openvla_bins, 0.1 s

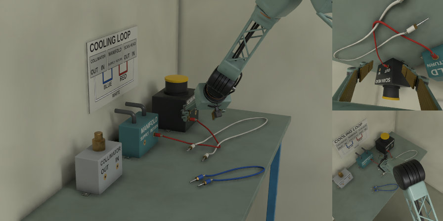R 140 21 2052, -17 37 91, -98 4 -20, 112. Base. Camera 787, 1 -95 -32

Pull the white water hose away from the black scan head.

138 127 133 127 145 133 162 128 128 128
